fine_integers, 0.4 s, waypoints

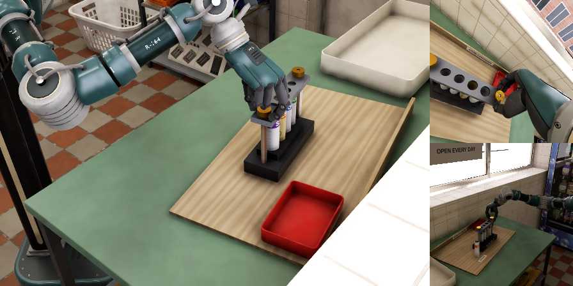R 603 -385 177, -1 0 -100, 80 -60 -1, 32, tips 15 24 124, 24 70 125, 6 70 125, -10 40 61, -22 40 55. Base. Camera 530 -1219 748, -3 79 -61, 100 -1 -5
60332,-38457,17687,-28025,-14097,160,3165,1533,2351,12402,2357,6990,12523,619,7043,12480,-981,3971,6134,-2188,4036,5525,0,0,0

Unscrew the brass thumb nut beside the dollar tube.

60348,-38347,17739,-31096,-4324,260,2197,1541,2841,12404,2358,6445,12525,617,6485,12481,-976,3979,6598,-2082,3935,5994,-17,7,-6
